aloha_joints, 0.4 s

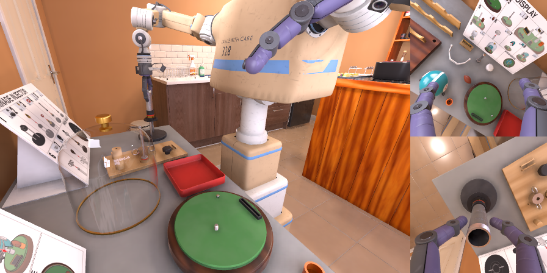R joints 119 55 -121 125 -75 9 95, 317 -346 973, 0 0 -100, 47 88 0, 35, tips 0 -26 146, 0 25 146. L joints 19 112 3 140 -66 2 -87, 345 436 1114, 55 3 -83, 54 -78 33, 126, tips 0 75 146, 0 -74 147. Torso joints 535. Base. Camera 520 516 1139, -46 -80 -39, -87 50 1
[0.334, 1.961, 0.045, 2.441, -1.157, 0.043, -1.518, 1.00, 0.000, 0.075, 0.146, 0.000, -0.074, 0.147, 2.075, 0.953, -2.103, 2.176, -1.316, 0.156, 1.653, 0.28, 0.000, -0.026, 0.146, 0.000, 0.025, 0.146, 0.535, 0.000, 0.000, 0.000]

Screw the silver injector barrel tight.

[0.335, 1.962, 0.045, 2.440, -1.157, 0.045, -1.518, 1.00, 0.000, 0.075, 0.146, 0.000, -0.074, 0.147, 2.112, 0.942, -2.153, 2.183, -1.284, 0.161, 0.717, 0.29, 0.000, -0.027, 0.146, 0.000, 0.026, 0.147, 0.534, 0.000, 0.000, 0.000]
